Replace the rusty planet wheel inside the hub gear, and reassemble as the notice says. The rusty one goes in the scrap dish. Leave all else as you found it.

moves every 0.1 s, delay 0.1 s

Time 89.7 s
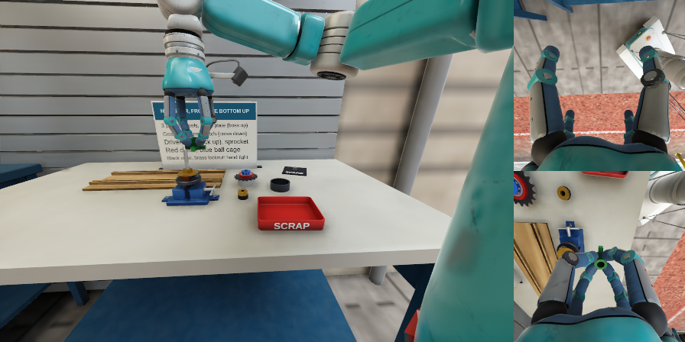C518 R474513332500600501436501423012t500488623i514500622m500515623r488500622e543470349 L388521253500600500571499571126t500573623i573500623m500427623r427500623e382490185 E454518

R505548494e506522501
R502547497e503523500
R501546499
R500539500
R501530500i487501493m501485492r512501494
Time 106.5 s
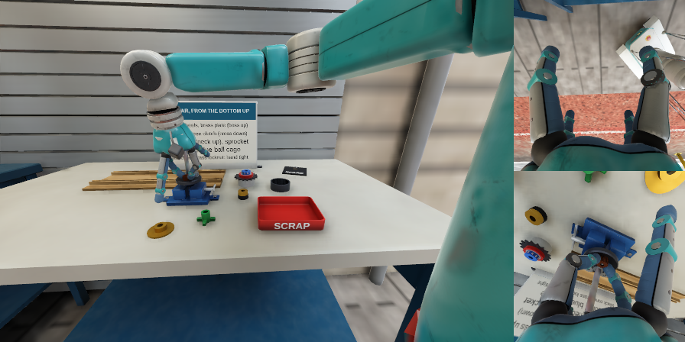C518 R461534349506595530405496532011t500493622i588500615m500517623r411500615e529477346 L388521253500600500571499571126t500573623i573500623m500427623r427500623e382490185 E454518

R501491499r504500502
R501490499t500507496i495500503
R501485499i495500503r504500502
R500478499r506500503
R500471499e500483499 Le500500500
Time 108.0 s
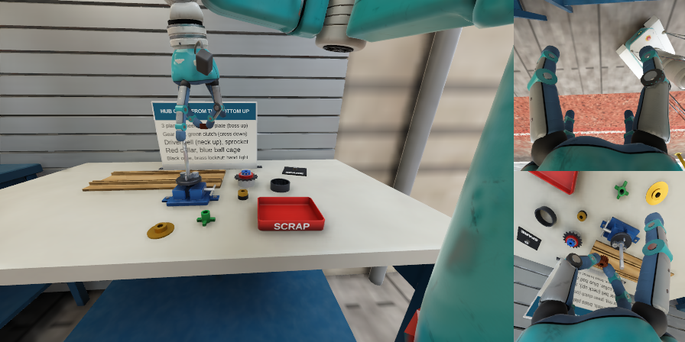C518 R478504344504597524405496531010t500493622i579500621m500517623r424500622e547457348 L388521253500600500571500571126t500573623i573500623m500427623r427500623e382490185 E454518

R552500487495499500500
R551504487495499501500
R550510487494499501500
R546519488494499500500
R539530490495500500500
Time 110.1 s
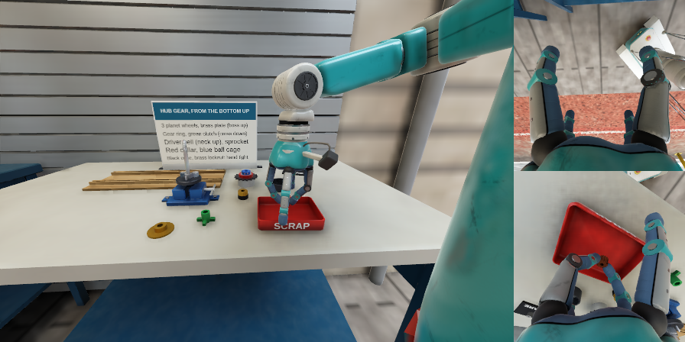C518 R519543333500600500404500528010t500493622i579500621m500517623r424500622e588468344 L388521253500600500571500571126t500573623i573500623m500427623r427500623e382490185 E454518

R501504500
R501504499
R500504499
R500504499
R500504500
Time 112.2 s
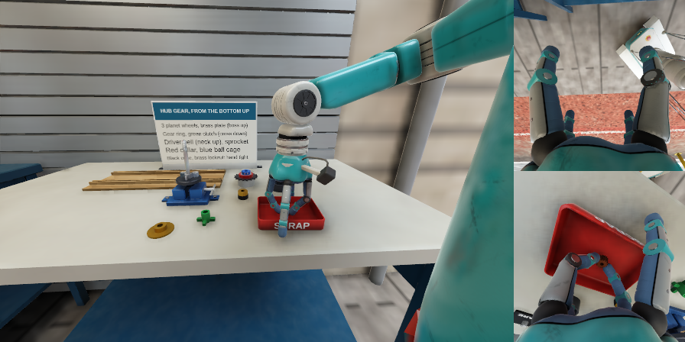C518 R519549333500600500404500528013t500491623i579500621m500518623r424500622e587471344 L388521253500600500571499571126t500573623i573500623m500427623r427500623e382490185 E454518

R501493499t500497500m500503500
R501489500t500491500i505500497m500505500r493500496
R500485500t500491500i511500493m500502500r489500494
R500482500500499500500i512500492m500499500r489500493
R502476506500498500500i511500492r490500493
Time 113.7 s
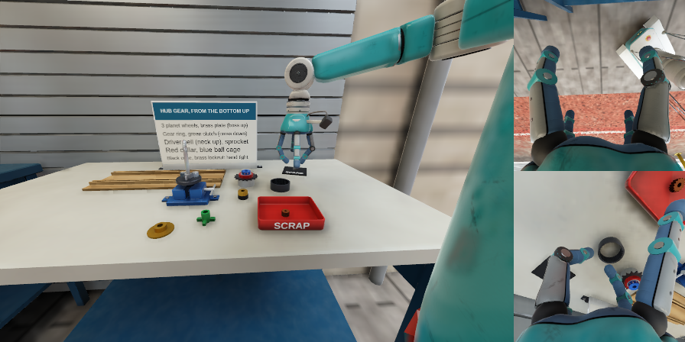C518 R530531373500600499401500514026t500480623i595500610m500520623r404500609e594463340 L388521253500600500571499571126t500573623i573500623m500427623r427500623e382490185 E454518

R513499548501495500500
R514499547501496500500e484508509
R514499548501496500500e480509510
R513502548501495500500e475512511
R512508545500495500500
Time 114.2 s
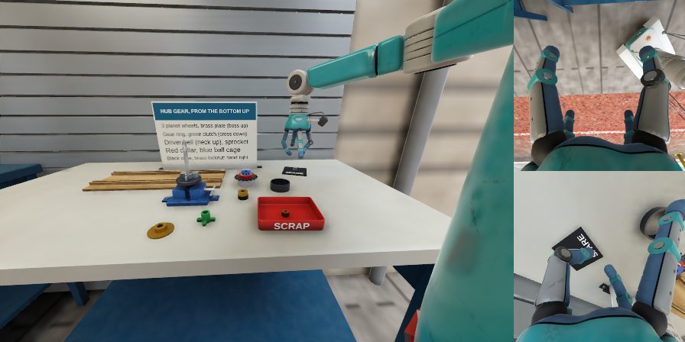C518 R537531399500600500400500505026t500480623i595500610m500520623r404500609e586468345 L388521253500600500571499571126t500573623i573500623m500427623r427500623e382490185 E454518

R511517538500496500500
R509524528501497500500
R506523516502498499500
R503518507501498500500
R501509501
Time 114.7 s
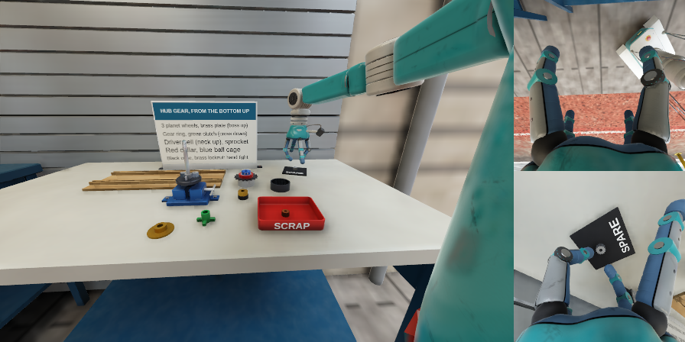C518 R541542415500600500400500499026t500480623i595500610m500520623r404500609e571477349 L388521253500600500571500571126t500573623i573500623m500427623r427500623e382490185 E454518

R501502500
hold
hold
R499502497
R499505496
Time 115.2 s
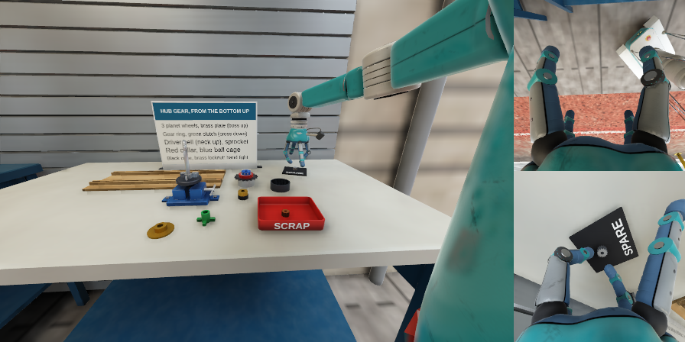C518 R541544415500600500400500498026t500480623i595500610m500520623r404500609e570479349 L388521253500600500571500571126t500573623i573500623m500427623r427500623e382490185 E454518

R499507496
R500507498
R500508499
R500507499
hold
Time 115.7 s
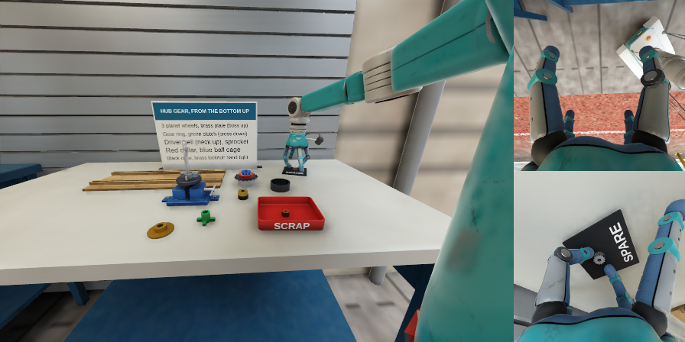C518 R540548414500600499400500498026t500480623i595500610m500520623r404500609e571481349 L388521253500600500571499571126t500573623i573500623m500427623r427500623e382490185 E454518

hold
hold
Rt500504500m500496500
R501499500
Rm500496500
Rt500504500m500495500
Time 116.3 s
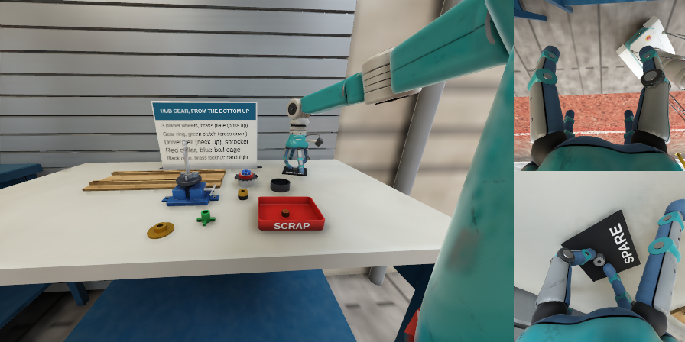C518 R540549414500600500400500498020t500483623i595500610m500517623r404500609e571481349 L388521253500600500571500571126t500573623i573500623m500427623r427500623e382490185 E454518

hold
Rt500504500m500495500
Rt500504500m500495500
Rt500501500m500498499
Rt500503498i500500499m500493496r501500500
Rt500507496i498500502m500488493r503500503
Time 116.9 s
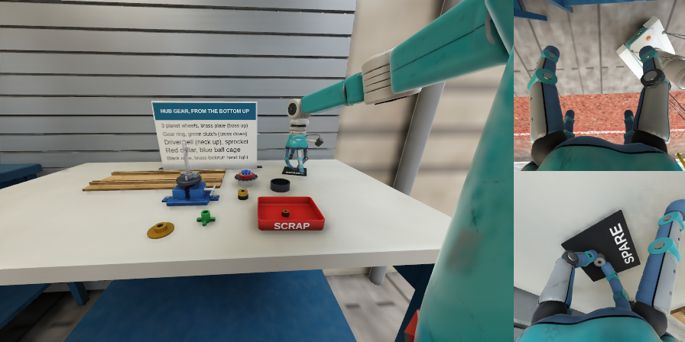C518 R540549414500600500400500498012t500487623i595500610m500513624r404500609e571481349 L388521253500600500571499571126t500573623i573500623m500427623r427500623e382490185 E454518

R501498499t500509495i495500504m500487493r506500505
R501497499i494500504r506500505
R501491500i494500504r506500504
R500482500i494500504r505500504
R500470499i494500504r504500503
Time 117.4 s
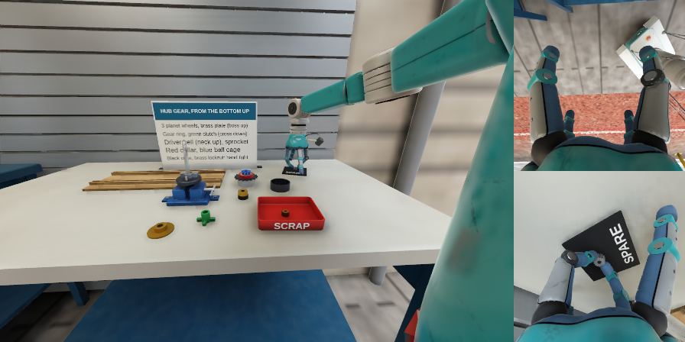C518 R540549414500600499400500498010t500488623i588500615m500511622r410500614e571481349 L388521253500600500571500571126t500573623i573500623m500427623r427500623e382490185 E454518

R500459499i494500503r505500503
R500451499i495500503r502500501
R499449498500499499500i495500502e501475499 Le500501500
R498448497i495500502r502500501
R496448495
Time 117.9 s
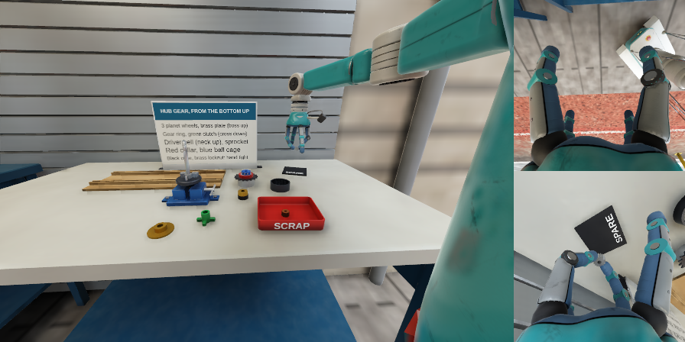C518 R540527414500600500400500497010t500488623i580500620m500511622r417500618e573471349 L388521253500600500571500571126t500573623i573500623m500427623r427500623e382490185 E454518

R490451491i497500501r504500502
R482457484500499501500
R473470477
R466486472r503500501
R461496469
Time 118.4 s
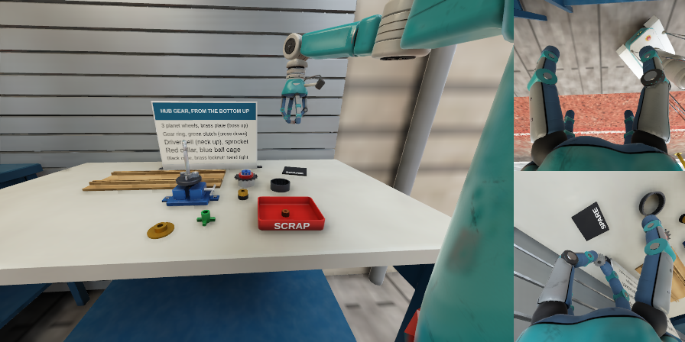C518 R532504407500600500400500496010t500488623i575500621m500511622r420500620e573461348 L388521253500600500571500571126t500573623i573500623m500427623r427500623e382490185 E454518

R460499467r503500501e496498500
R460499466e492497501
R460498466e487497502
R460499467499499500500
R460499467
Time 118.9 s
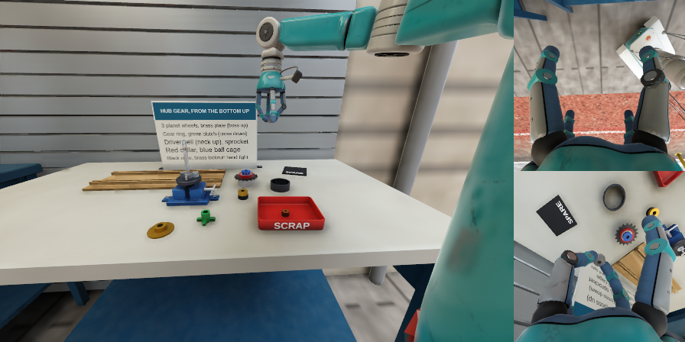C518 R511503390500600500400500496010t500488623i575500621m500511622r424500621e569460348 L388521253500600500571500571126t500573623i573500623m500427623r427500623e382490185 E454518

R460499467
R460498467
R460498467
R460499467500499500500
R461499467e470497498
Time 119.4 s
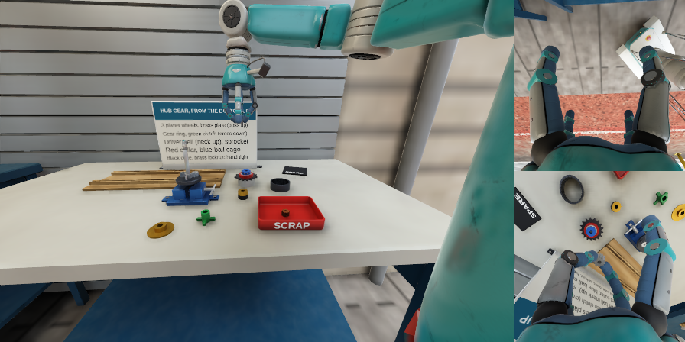C518 R489503373500600500400500496010t500488623i575500621m500511622r424500621e557461349 L388521253500600500571500571126t500573623i573500623m500427623r427500623e382490185 E454518

R461498467
R461499467
R460501467
R465507471500499501500
R475516479
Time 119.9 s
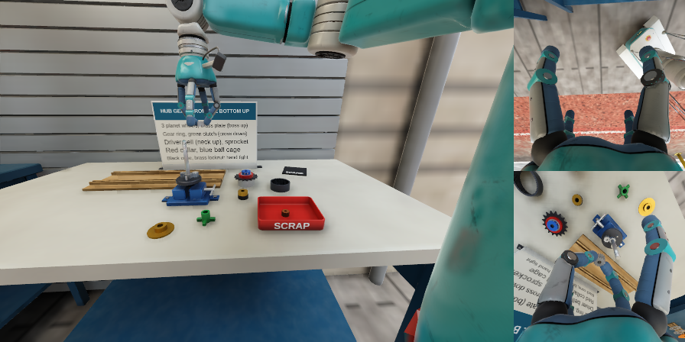C518 R467503355501600500400501495010t500488623i575500621m500511622r424500621e538461347 L388521253500600500571500571126t500573623i573500623m500427623r427500623e382490185 E454518

R487523488
R495525495
R499524498
R501523499
R501523500
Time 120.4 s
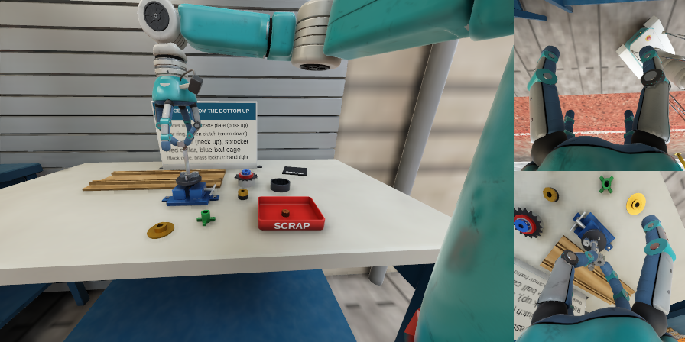C518 R459515349500600500400500494010t500488623i575500621m500511622r424500621e532467346 L388521253500600500571499571126t500573623i573500623m500427623r427500623e382490185 E454518

R501524500t500509495m500489495r501500501e500509501
R501522499
R501518499
R501512499
R501505500
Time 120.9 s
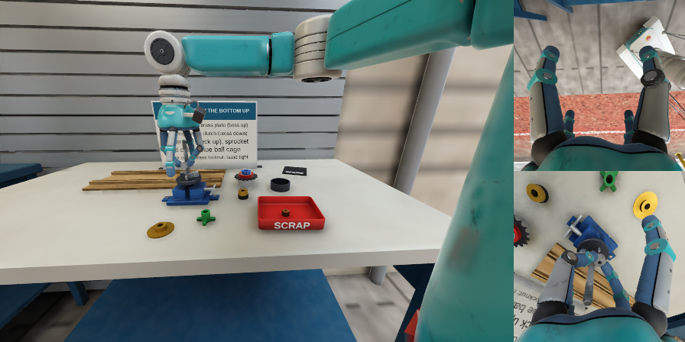C518 R459527349500600500400500494010t500488622i575500621m500512623r425500622e532472347 L388521253500600500571499571126t500573623i573500623m500427623r427500623e382490185 E454518

Rt500508496m500487493
hold
R501498499
R501499499
R501501500
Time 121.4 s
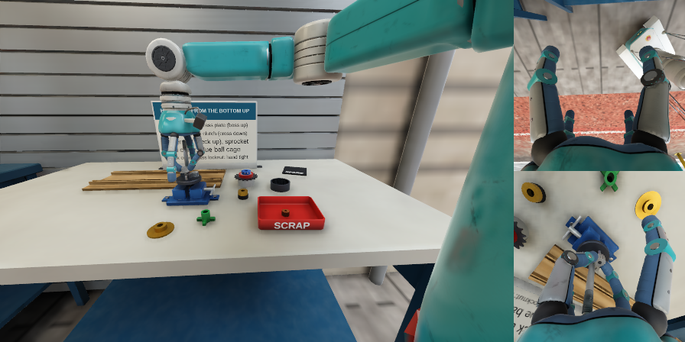C518 R459529349500600500400500494010t500488622i575500621m500512623r425500622e532473347 L388521253500600500571500571126t500573623i573500623m500427623r427500623e382490185 E454518

R500503500
R500503500
R501503500
R501502500
R501501499
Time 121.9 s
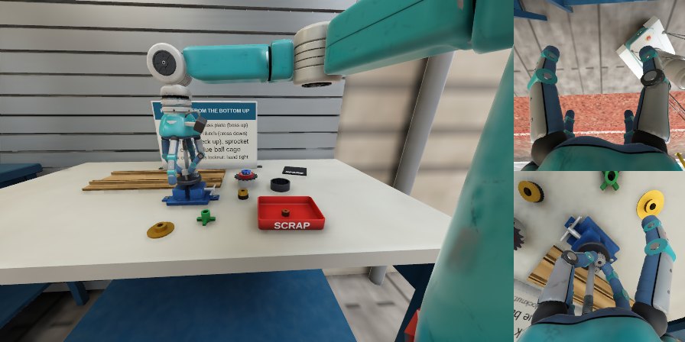C518 R459531350500600500400500494010t500488622i575500621m500512623r425500622e532474347 L388521253500600500571499571126t500573623i573500623m500427623r427500623e382490185 E454518

R500501499
R500502499
R501502500
R501501500
hold
